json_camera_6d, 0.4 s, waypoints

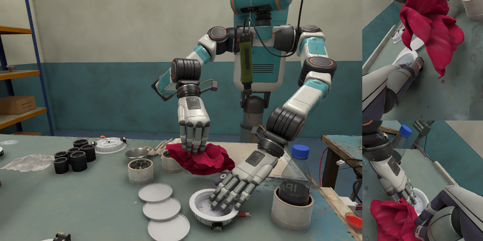R 48 72 613, 1 95 30, 18 29 -94, 0, tips 14 42 123, 21 53 121, 3 50 124, -13 47 120, -28 61 108. L 162 204 594, 0 96 28, 88 -13 45, 26, tips 56 -104 74, 26 -140 92, 5 -150 97, -17 -142 92, -40 -120 81. Camera 1148, -1 -96 -30
{"right": {"position": [0.048, 0.072, 0.613], "rotation": [0.983, -0.064, 0.173, 0.184, 0.290, -0.939], "gripper": 0.000, "thumb": [0.014, 0.042, 0.123], "index": [0.021, 0.053, 0.121], "middle": [0.003, 0.050, 0.124], "ring": [-0.013, 0.047, 0.120], "little": [-0.028, 0.061, 0.108]}, "left": {"position": [0.162, 0.204, 0.594], "rotation": [-0.472, -0.248, 0.846, 0.882, -0.134, 0.452], "gripper": 0.026, "thumb": [0.056, -0.104, 0.074], "index": [0.026, -0.140, 0.092], "middle": [0.005, -0.150, 0.097], "ring": [-0.017, -0.142, 0.092], "little": [-0.040, -0.120, 0.081]}}

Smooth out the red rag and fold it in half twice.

{"right": {"position": [0.048, 0.072, 0.613], "rotation": [0.983, -0.064, 0.171, 0.182, 0.290, -0.939], "gripper": 0.000, "thumb": [0.017, 0.060, 0.115], "index": [0.021, 0.045, 0.118], "middle": [0.004, 0.043, 0.120], "ring": [-0.013, 0.047, 0.120], "little": [-0.028, 0.061, 0.108]}, "left": {"position": [0.162, 0.206, 0.596], "rotation": [-0.472, -0.258, 0.843, 0.881, -0.149, 0.448], "gripper": 0.026, "thumb": [0.056, -0.104, 0.074], "index": [0.027, -0.140, 0.093], "middle": [0.005, -0.149, 0.097], "ring": [-0.017, -0.142, 0.092], "little": [-0.040, -0.117, 0.085]}}
